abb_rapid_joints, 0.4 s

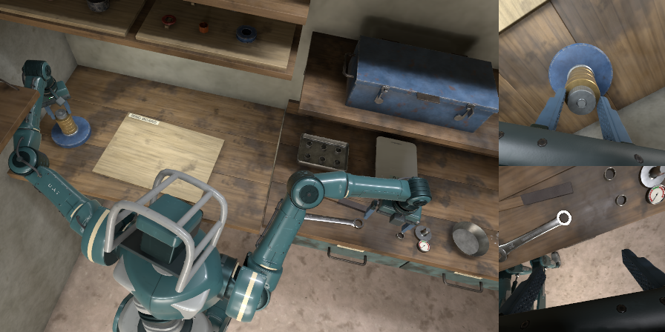R joints 132 3 105 76 46 87 108, 390 -545 1073, 0 0 -100, 0 -100 0, 110. L joints 121 74 -104 55 87 -109 32, 399 642 1013, -2 1 -100, -79 61 2, 46. Torso joints 305. Base. Camera -185 -211 2096, 50 11 -86, 34 -94 8
T_ROB_R: MoveAbsJ [131.8,2.9,104.6,75.7,45.6,87.1,108.0], vmax, fine, tool0;
T_ROB_R: g_MoveTo 110.0;
T_ROB_L: MoveAbsJ [121.2,74.1,-103.9,55.1,86.6,-108.6,31.7], vmax, fine, tool0;
T_ROB_L: g_MoveTo 46.0;
Set_torso [304.6];
Set_base [0.0,0.0,0.0];

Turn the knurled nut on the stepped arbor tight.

T_ROB_R: MoveAbsJ [131.8,3.0,104.6,75.6,45.5,87.2,108.1], vmax, fine, tool0;
T_ROB_L: MoveAbsJ [122.1,73.9,-105.2,55.1,86.9,-108.5,83.9], vmax, fine, tool0;
